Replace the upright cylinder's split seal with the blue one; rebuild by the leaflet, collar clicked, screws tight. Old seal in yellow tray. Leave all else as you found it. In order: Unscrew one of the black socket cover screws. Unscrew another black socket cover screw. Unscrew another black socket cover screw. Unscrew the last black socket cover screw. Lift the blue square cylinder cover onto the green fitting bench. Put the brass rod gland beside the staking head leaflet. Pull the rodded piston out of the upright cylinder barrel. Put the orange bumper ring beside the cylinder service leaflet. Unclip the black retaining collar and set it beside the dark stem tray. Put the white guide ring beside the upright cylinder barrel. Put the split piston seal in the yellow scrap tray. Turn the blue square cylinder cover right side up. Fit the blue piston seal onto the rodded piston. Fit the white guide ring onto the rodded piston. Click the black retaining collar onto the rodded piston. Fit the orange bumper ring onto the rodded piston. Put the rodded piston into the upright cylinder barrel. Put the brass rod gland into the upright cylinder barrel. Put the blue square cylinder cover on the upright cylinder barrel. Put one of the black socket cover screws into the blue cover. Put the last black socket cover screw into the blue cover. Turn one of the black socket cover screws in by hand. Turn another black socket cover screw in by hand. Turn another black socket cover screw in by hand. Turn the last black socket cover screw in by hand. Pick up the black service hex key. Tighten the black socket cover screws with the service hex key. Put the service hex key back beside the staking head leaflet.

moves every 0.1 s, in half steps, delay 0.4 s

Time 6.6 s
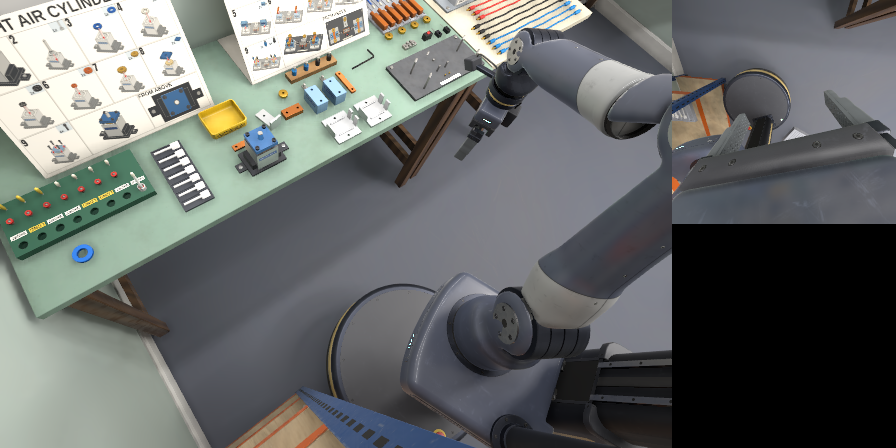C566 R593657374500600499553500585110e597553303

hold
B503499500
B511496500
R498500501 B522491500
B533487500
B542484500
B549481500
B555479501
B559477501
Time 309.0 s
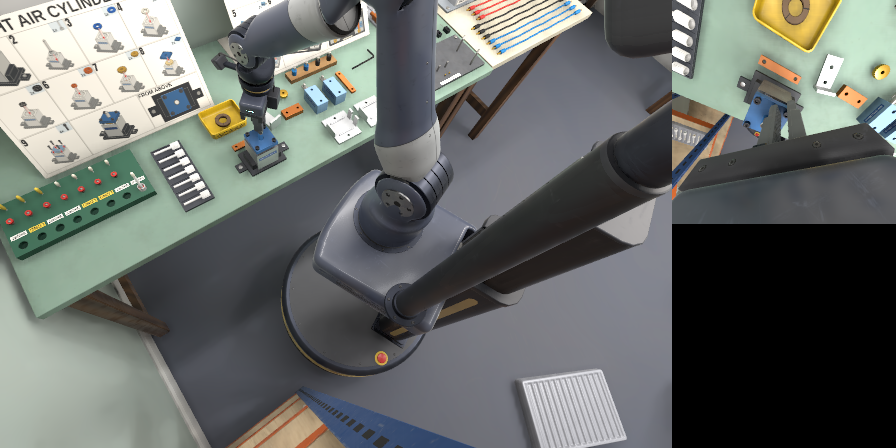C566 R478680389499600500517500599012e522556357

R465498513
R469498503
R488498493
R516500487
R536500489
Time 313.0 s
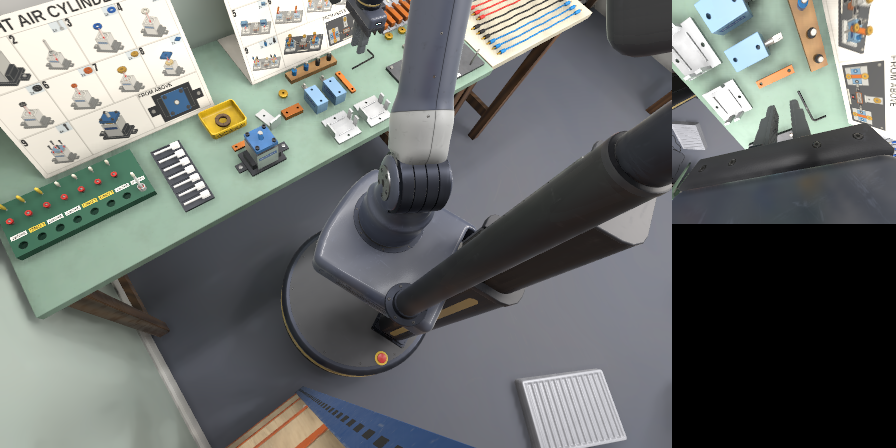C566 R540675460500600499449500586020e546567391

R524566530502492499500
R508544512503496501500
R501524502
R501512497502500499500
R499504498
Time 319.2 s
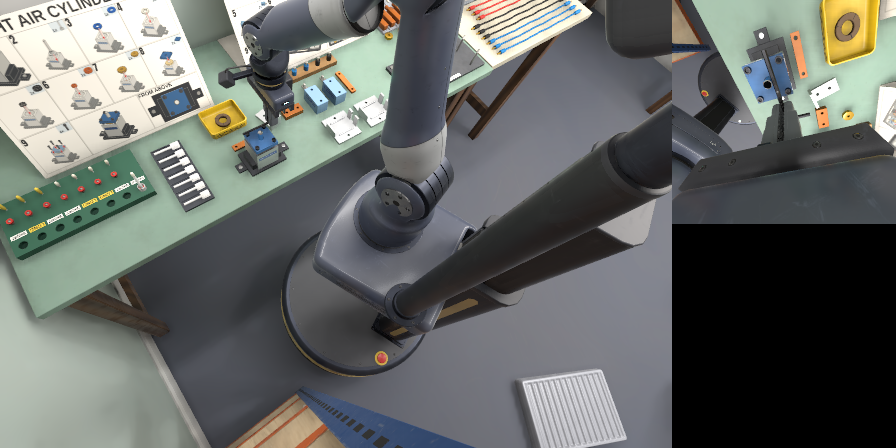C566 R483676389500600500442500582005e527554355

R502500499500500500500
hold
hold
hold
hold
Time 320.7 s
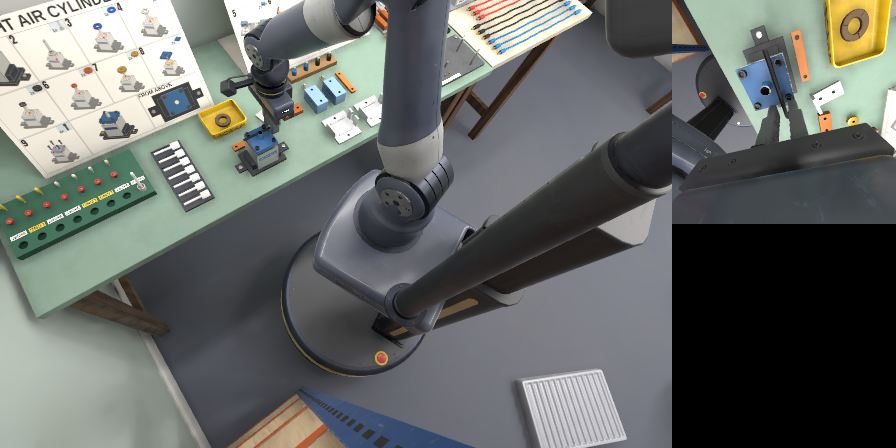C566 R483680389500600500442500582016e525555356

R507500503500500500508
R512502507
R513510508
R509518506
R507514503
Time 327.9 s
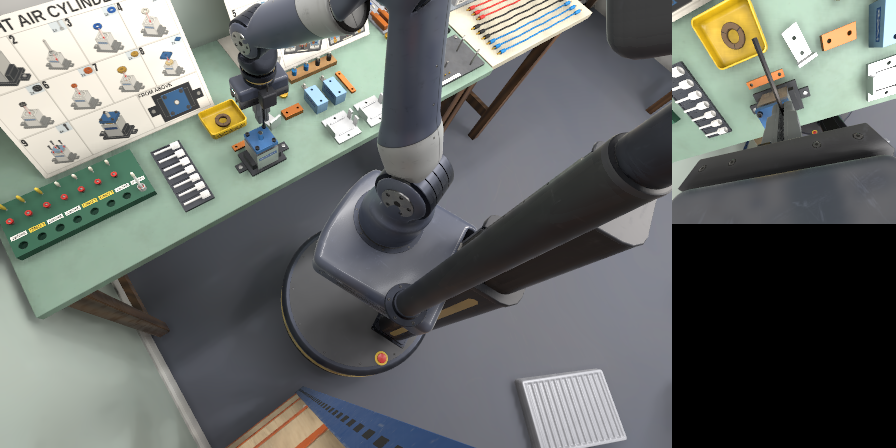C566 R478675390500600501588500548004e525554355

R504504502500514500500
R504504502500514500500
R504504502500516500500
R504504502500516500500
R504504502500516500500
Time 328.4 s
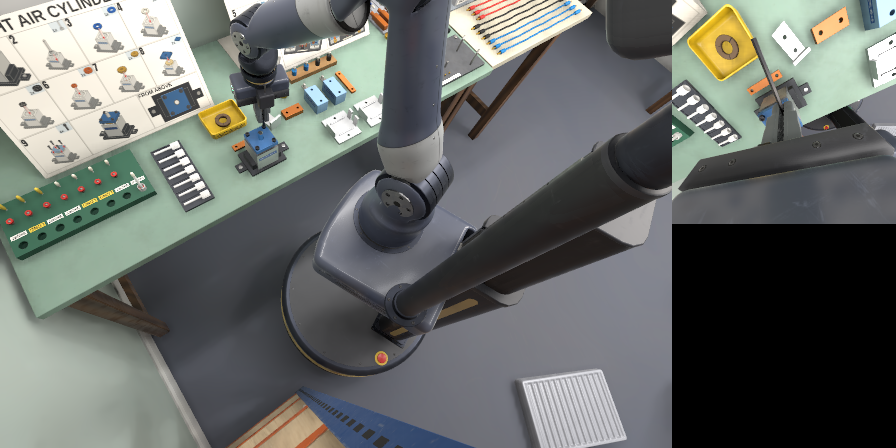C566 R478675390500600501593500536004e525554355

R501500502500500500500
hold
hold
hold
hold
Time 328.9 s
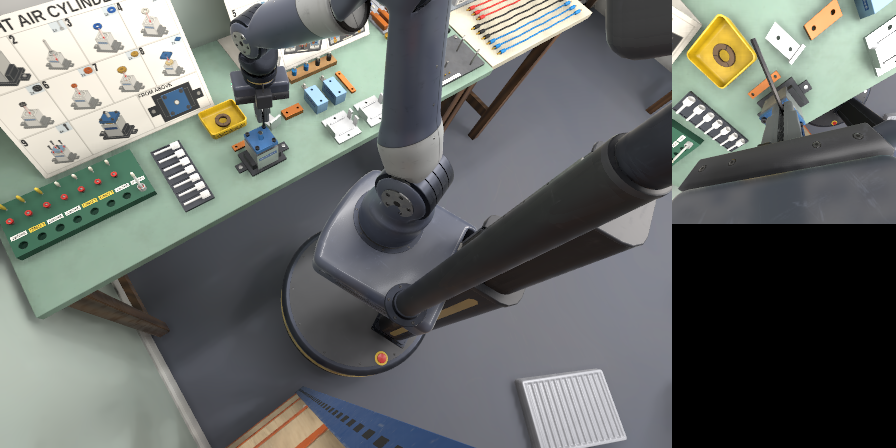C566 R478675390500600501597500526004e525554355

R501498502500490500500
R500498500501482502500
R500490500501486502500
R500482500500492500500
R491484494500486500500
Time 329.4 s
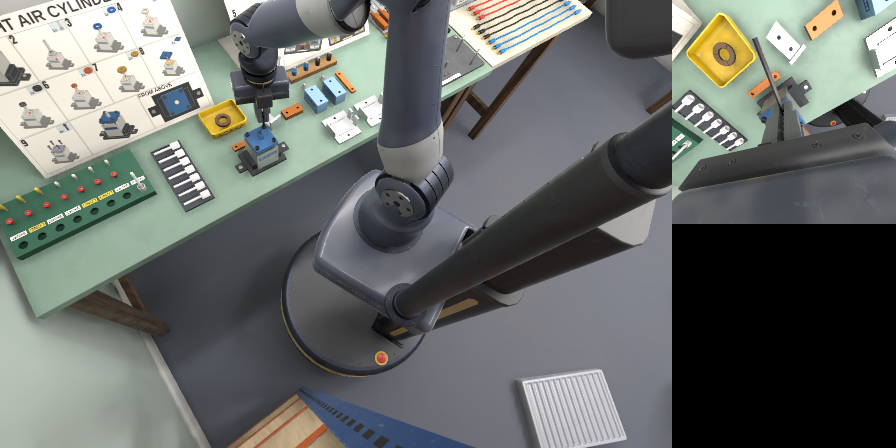C566 R478675390500600500595500531004e525554355

R481490486500474500500
R471496478500468500500
R466500474498466501500
R469504477498466501500
R476506482500468500500
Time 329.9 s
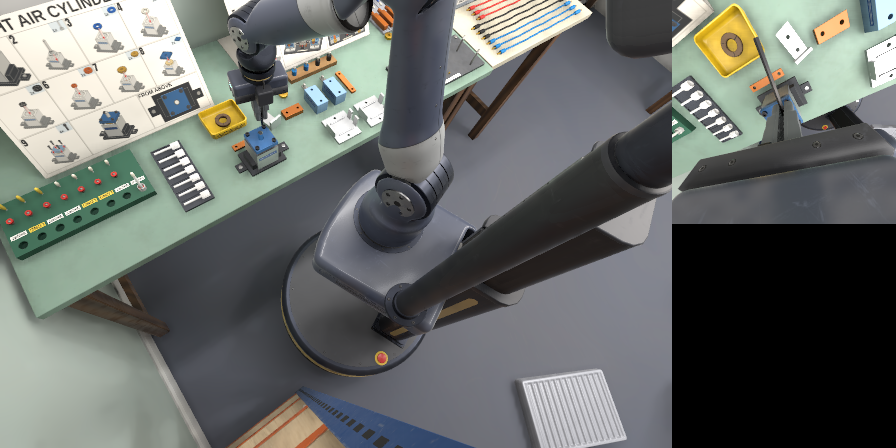C566 R476672389500600501589500546004e526554354

R487508492500480500500
R496506498
hold
hold
R503500501
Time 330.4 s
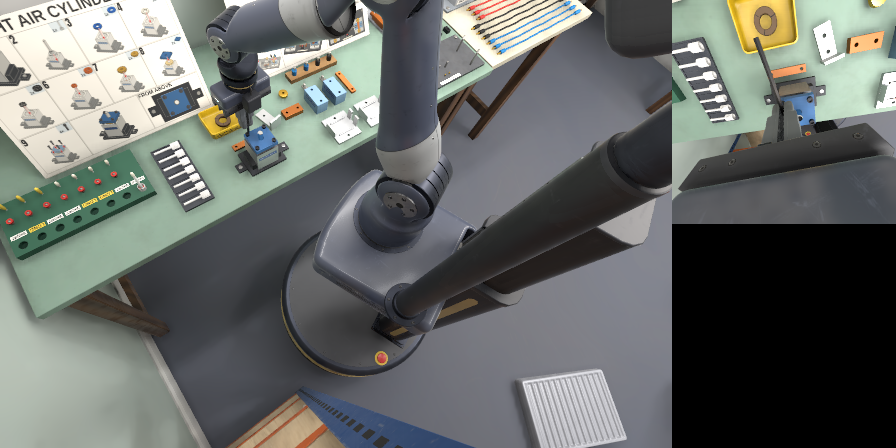C566 R469673384500600500573500568004e521555353

hold
R503500501
hold
R503500501
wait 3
R502500499500504500500
R502504499500512500500
R502506499500522500500
R502506499500532500500
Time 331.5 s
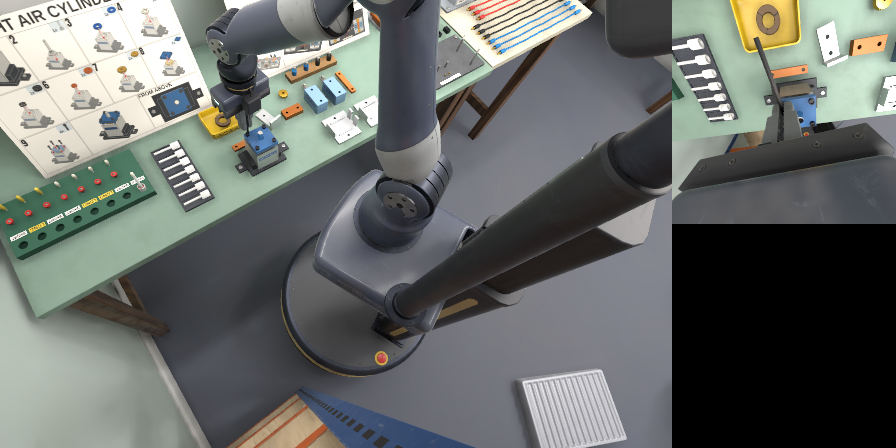C566 R469674384500600500573500569004e521555353

R503504501500538500500
R503504501500540500500
R503504501500540500500
R503504501500540500500
R506502501500540500500
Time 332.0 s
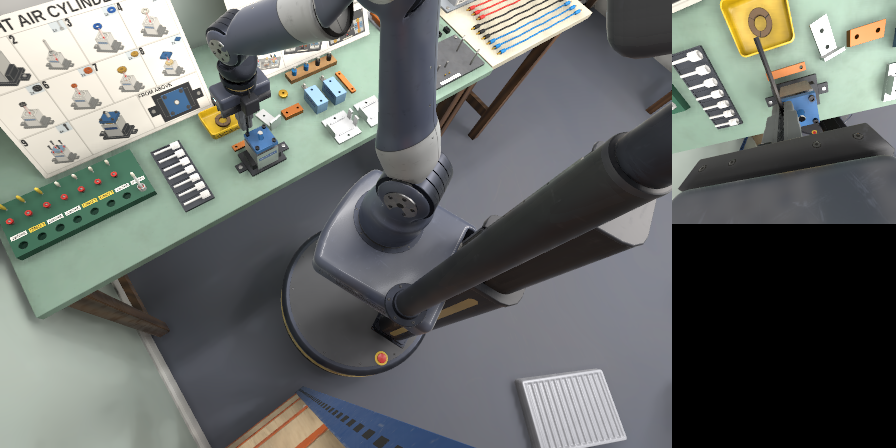C566 R469674384500600500584500554004e521555353

R506502501500540500500
R504502500500538500500
R504504500500538500500
R504504500500540500500
R504504500500542500500
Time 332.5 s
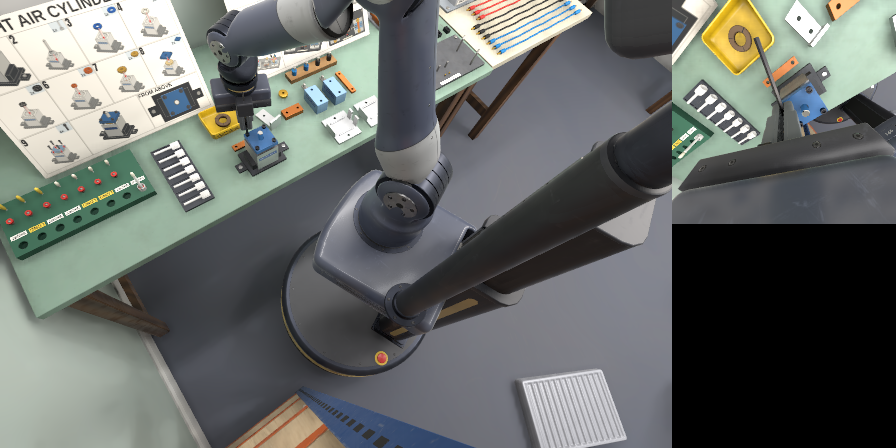C566 R470674384500600500598500519004e521555353

R504502500500536500500
R504504500500526500500
R503504501500520500500
R500500500500498500500
hold
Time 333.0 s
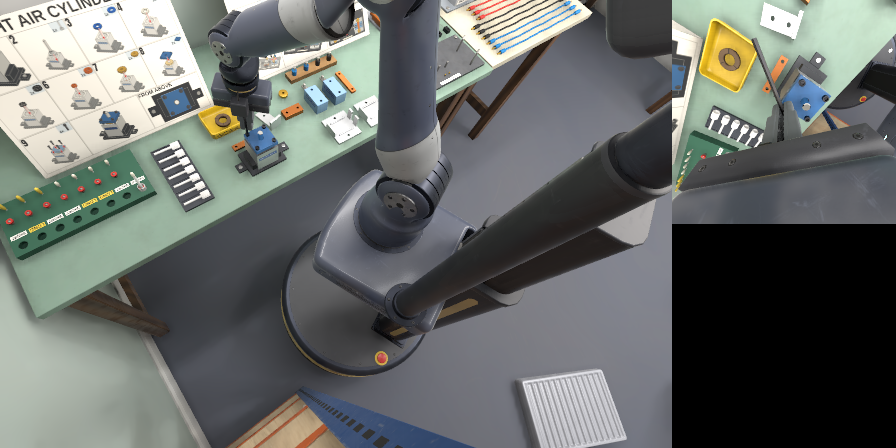C566 R470674384500600501599500484004e521555353

hold
hold
hold
R503498501
R503498501498500501500
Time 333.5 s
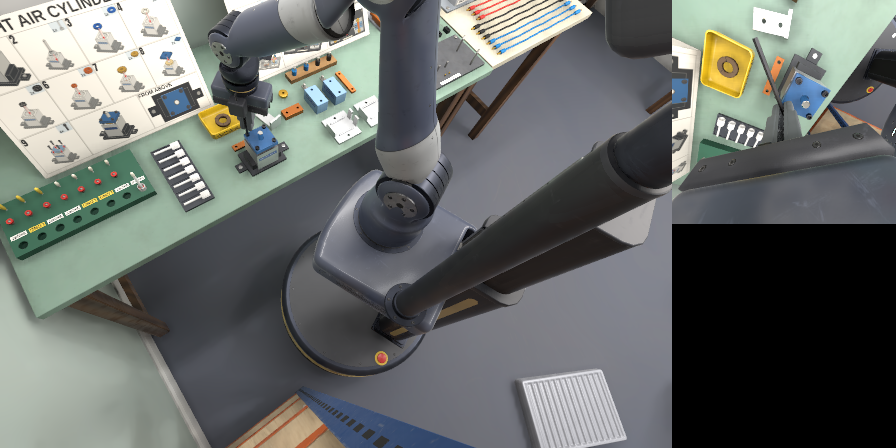C566 R470674384500600501598500479004e521555353

R503490501
R502484499500494500500
R506480491500464500500
R511478481498434501500
R519492471500418500500
R522500464500414500500
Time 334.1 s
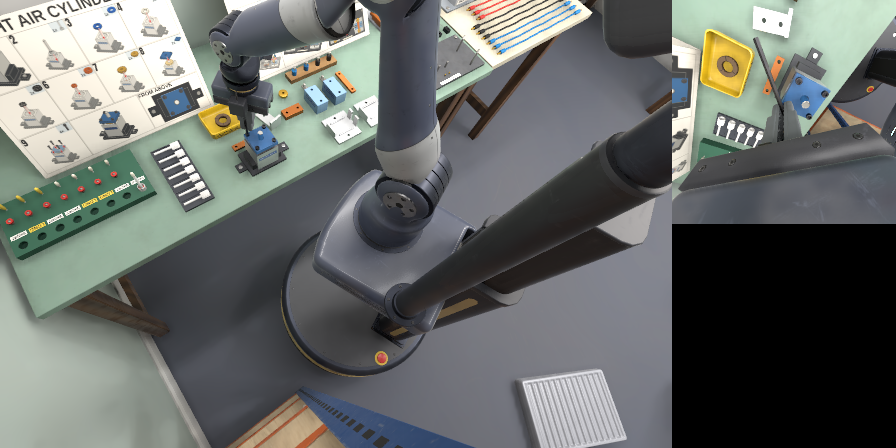C566 R470674384500600500598500481004e522555353

R520504465500416500500
R516508473499422498500
R507508486499450498500
R502508496500482500500
hold
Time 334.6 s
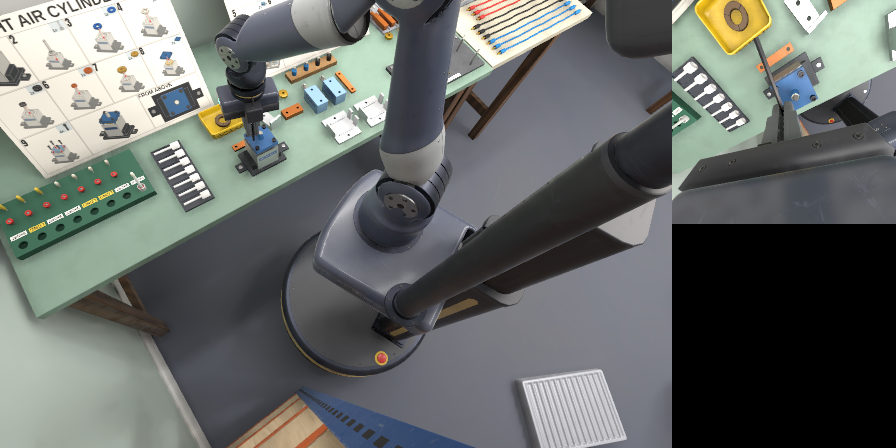C566 R475672377499600500586501550004e527552349

R503500501500500500500
hold
hold
R500500500
R501502502501508502500
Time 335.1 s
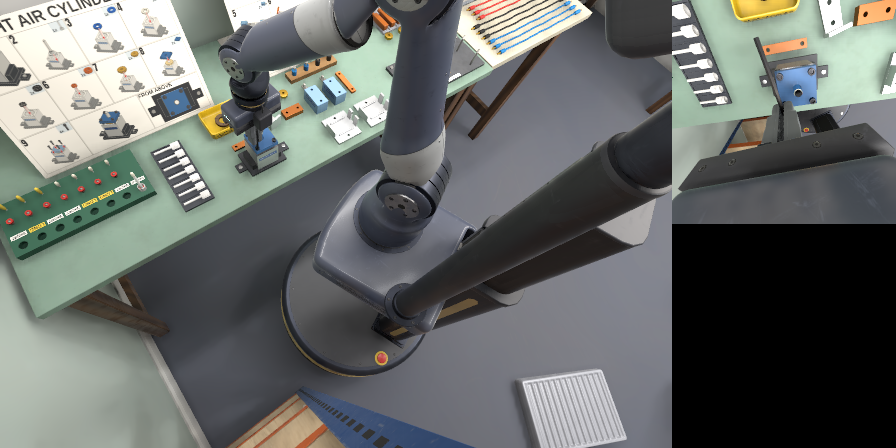C566 R475673375500600499573500568004e526553348

R501506502501516502500
R501506502500526500500
R503506501500534500500
R503504501500540500500
R503504501500540500500
R503504501500540500500
R504504500500540500500
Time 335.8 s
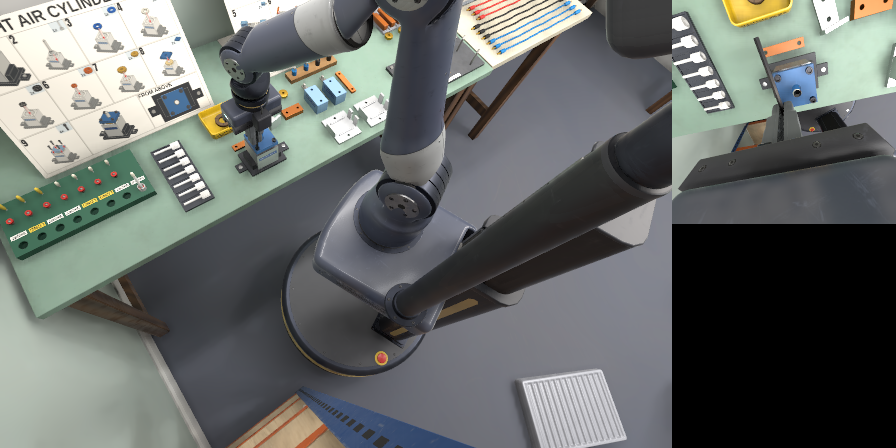C566 R475674375500600500582501557004e526553348

R503504501500540500500
R503504501500542500500
R504502500500542500500
R504502500500540500500
R503504501500538500500
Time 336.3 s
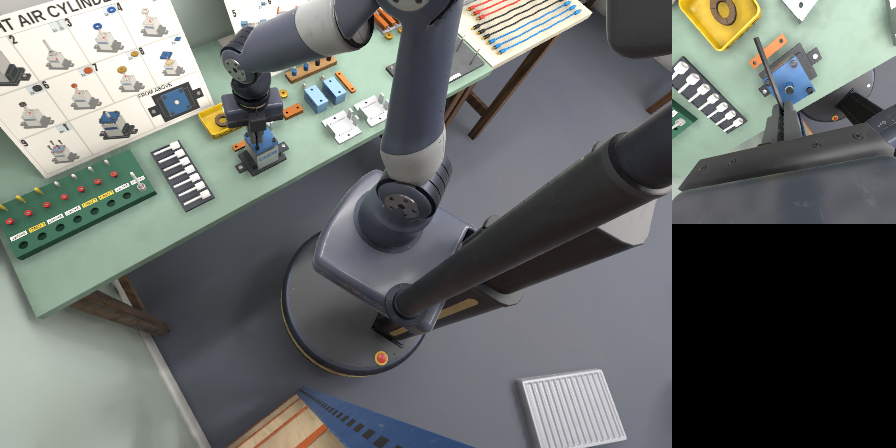C566 R476674375499600500597500524004e527552348

R503504501500540500500
R504500500500540500500
R503500501500540500500
R503502501498538501500
R502504499498540501500
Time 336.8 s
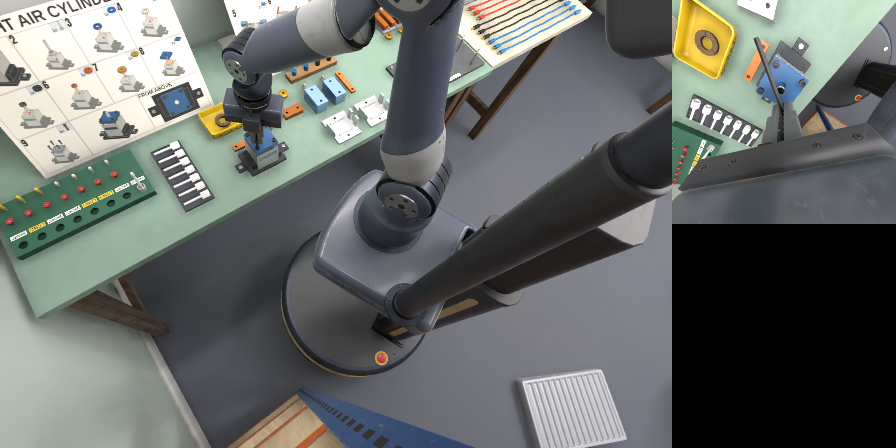C566 R476675375500600501599500486004e526553348

R502504499500540500500
R502504499500538500500
R502504499500530500500
R502504499498520501500
R502504499498516501500
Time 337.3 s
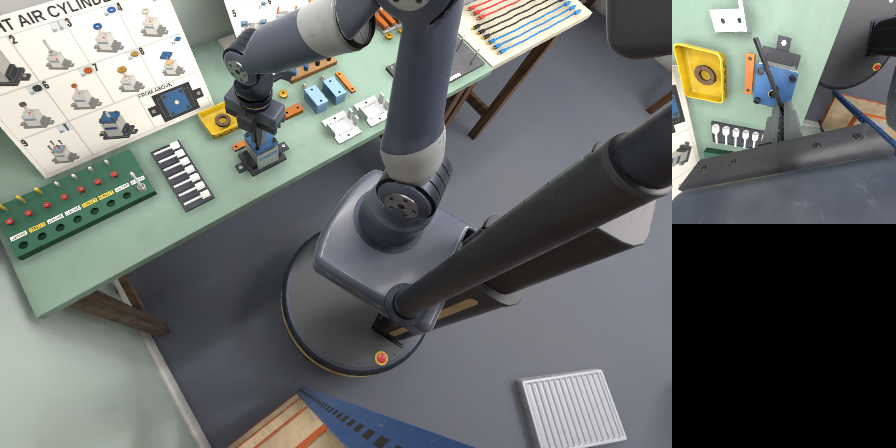C566 R477675375500600500587500452004e527552348

R502504499500516500500
R502504499500514500500
R503504501500514500500
R503504501499514503500
R502504499499514503500
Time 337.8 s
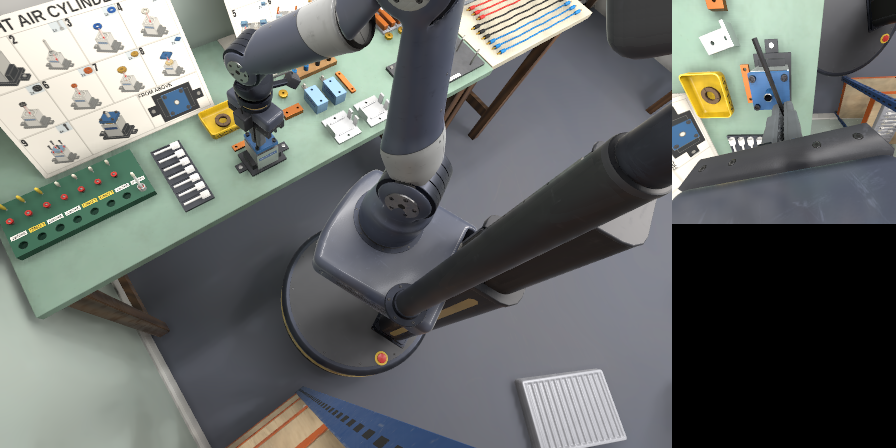C566 R477675375500600500575500434004e527552348

R502502499500516500500
R502504499500516500500
R502504499500516500500
R502504499500516500500
R502504499498514501500
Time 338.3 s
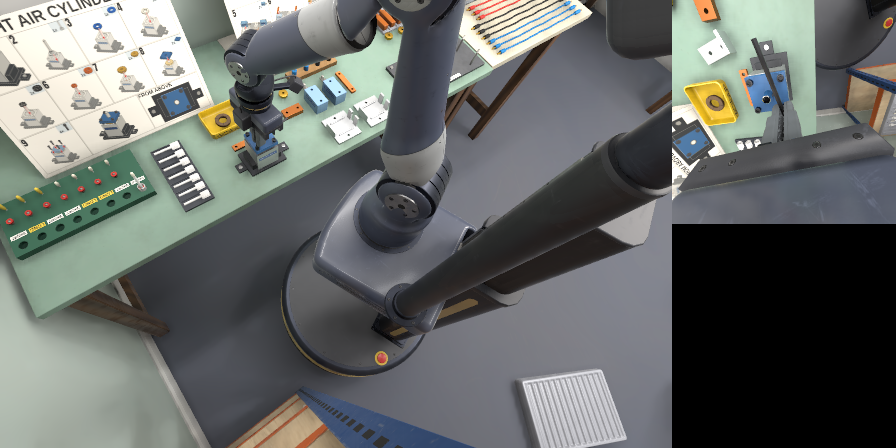C566 R477675375500600501567500426004e527552348

R500500500500496500500
hold
hold
hold
hold
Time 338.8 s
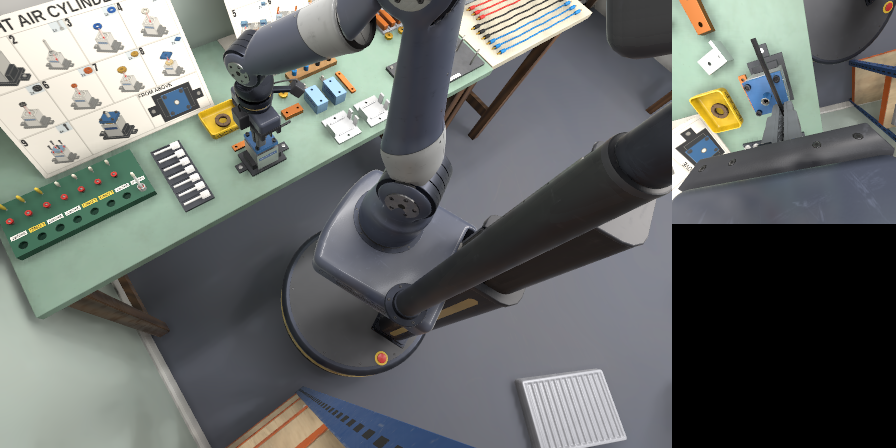C566 R478675375500600500559500419004e527552348

R501500502499492503500
R501498502499486503500
R501490502498490501500
R501484502500488500500
R506484506500454500500
R509490511500416500500
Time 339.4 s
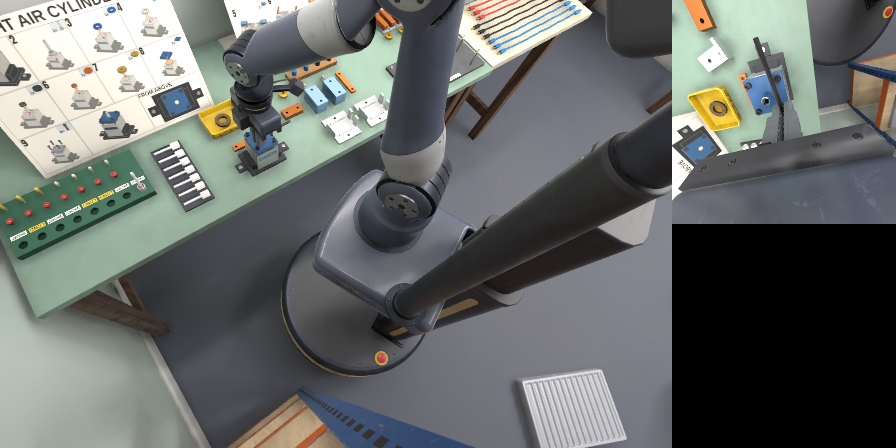C566 R477675375500600500564500423004e527552348

R515496516500400500500
R522498519500396500500
R525498520502392499500
R525500520502392499500
R519504514502392499500
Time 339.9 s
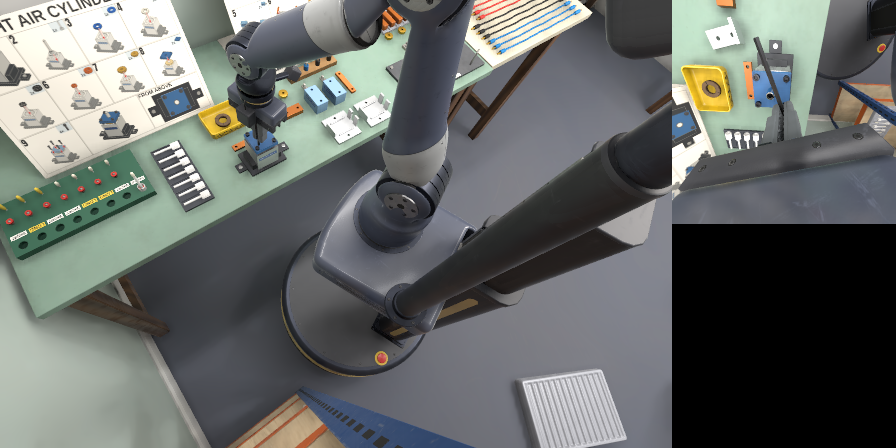C566 R479672376499600499591500459004e530551348

R513508508500402500500
R507508503500438500500
R503506501500478500500
R501504502
hold
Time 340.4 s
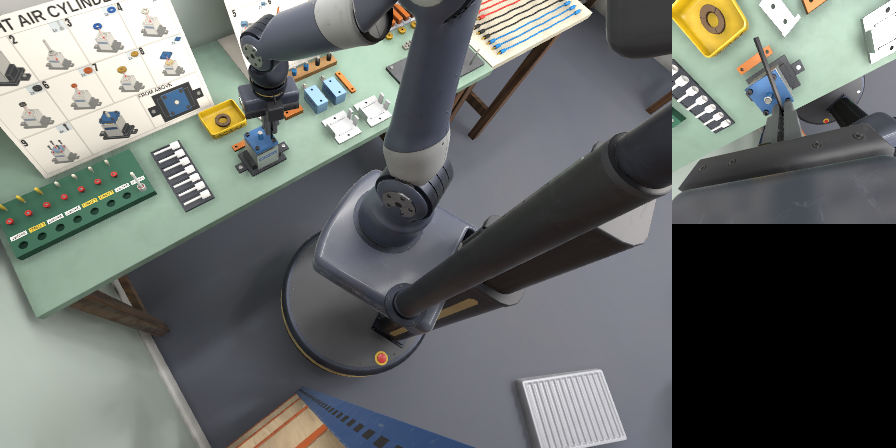C566 R484672381500600500584500554004e532551349

R500500500500500500500
hold
hold
R503502501500508500500
R503504501501516502500
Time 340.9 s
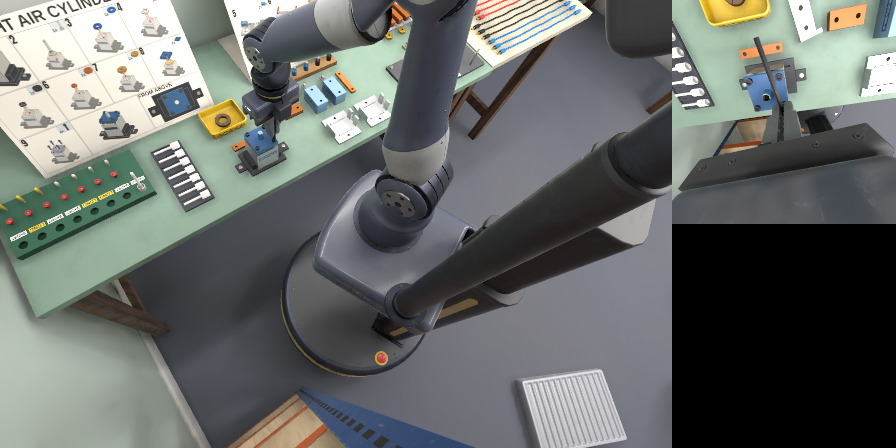C566 R484673381500600499573500568004e531552349

R503506501501526502500
R501506502500534500500
R501504502499540498500
R503504501500540500500
R503502501501540502500
